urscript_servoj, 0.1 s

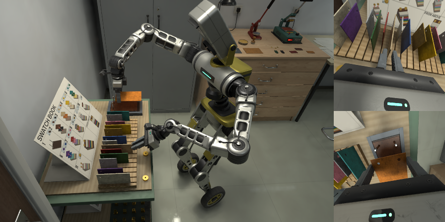R joints 116 40 -124 85 -69 75 -120, 508 -250 118, 0 0 -100, -39 -92 0, 89. L joints 74 47 -87 109 31 -48 60, 565 112 90, 75 -32 -57, -39 -92 0, 14. Torso joints 394. Base. Camera 801 786 915, -39 -65 -65, -88 47 5
servoj([2.0183, 0.7009, -2.1673, 1.4845, -1.1983, 1.3173, -2.1014]) # right
rq_move(49) # right
servoj([1.2853, 0.8133, -1.5154, 1.9076, 0.5453, -0.8334, 1.0458]) # left
rq_move(223) # left
set_torso([0.394])
set_base([0.000, 0.000, 0.0000])

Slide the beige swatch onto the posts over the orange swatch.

servoj([2.0184, 0.7009, -2.1670, 1.4840, -1.1971, 1.3184, -2.1009]) # right
rq_move(81) # right
servoj([1.2736, 0.7808, -1.5160, 1.8582, 0.5347, -0.8157, 1.0409]) # left
set_base([0.000, 0.000, -0.0001])
